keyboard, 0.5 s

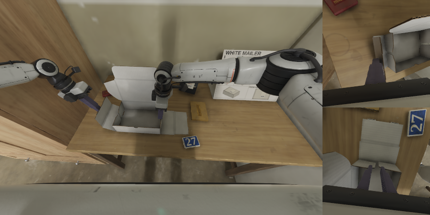R -4 479 324, -6 100 2, -7 2 -100, 28. L -327 463 338, 35 94 -2, 94 -35 -6, 0. Base. Head 0 53. Camera 557, 0 79 61, 100 0 0

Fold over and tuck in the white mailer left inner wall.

R> z3 L> d35 r19 s2 z68
